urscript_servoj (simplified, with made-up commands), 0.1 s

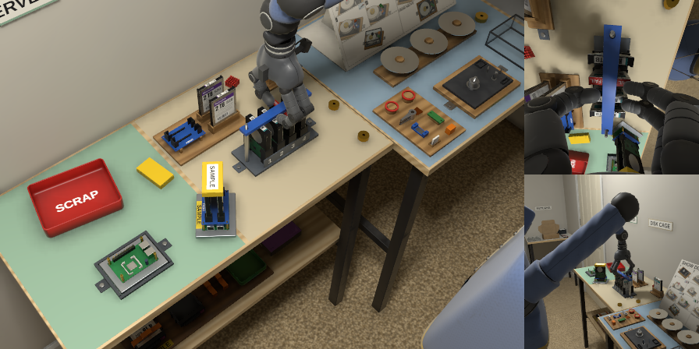R joints 128 7 -112 100 -67 33 -2, 685 131 117, 0 0 -100, -100 -8 0, 33, tips 0 -29 159, 15 26 160, -15 27 160. Torso joints 444. Camera -95 732 1170, 50 -36 -79, -58 -81 0
servoj([2.2259, 0.1190, -1.9472, 1.7490, -1.1723, 0.5819, -0.0280])
rq_move(200)
set_thumb([0.000, -0.029, 0.159])
set_index([0.015, 0.026, 0.160])
set_middle([-0.015, 0.027, 0.160])
set_torso([0.444])

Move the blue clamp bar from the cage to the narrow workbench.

rq_move(212)
set_thumb([0.000, -0.023, 0.159])
set_index([0.015, 0.021, 0.160])
set_middle([-0.015, 0.023, 0.161])
